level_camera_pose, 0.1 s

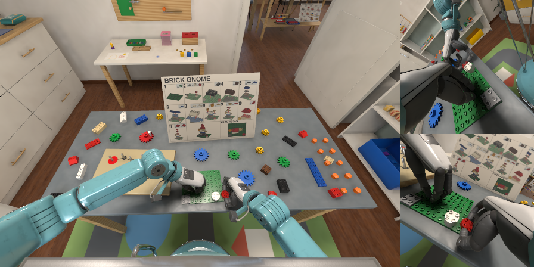R 93 627 196, -37 93 -2, -6 0 100, 15, tips 17 25 107, 17 67 108, 6 43 65. L -22 608 212, 2 100 1, -100 2 -6, 4, tips 15 -38 124, 24 -57 126, 6 -56 125. Base. Head 0 52. Camera 633, 0 78 62, 100 0 0
R523657299463593498494500600015t500500500i500500500m500500500 L494652303502600501400502494004t500500500i500500500m500500500 B500500500 E500500

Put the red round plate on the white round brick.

R524655299463593498494500600001t500505498i501494498m500501498 L493655303501600500400501494006t499501501i500499500m500498502
